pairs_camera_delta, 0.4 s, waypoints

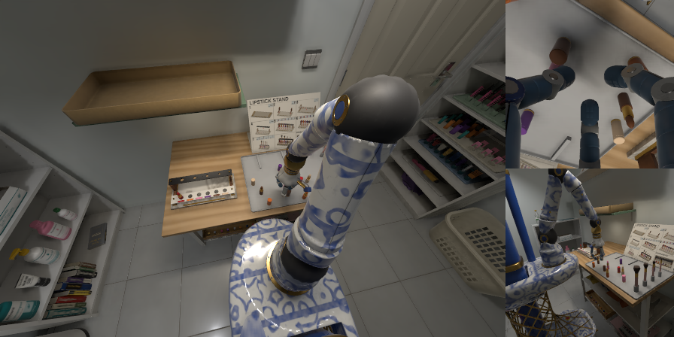R 145 91 762, -1 58 81, -98 15 -12, 31, tips 0 -24 146, 20 12 146, -20 12 147. Base. Head -11 54. Camera 771, 0 -59 -80

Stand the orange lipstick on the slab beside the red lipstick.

position x=+110 y=+4 z=+10 rotation rx=-0.5 ry=+0.8 rz=-0.6 index index_x=+0 index_y=+1 index_z=+0 middle middle_x=+0 middle_y=+0 middle_z=+0 | base forward=+0 left=+0 turn_left=+0.0 | head pan=+0.1 tilt=+0.0
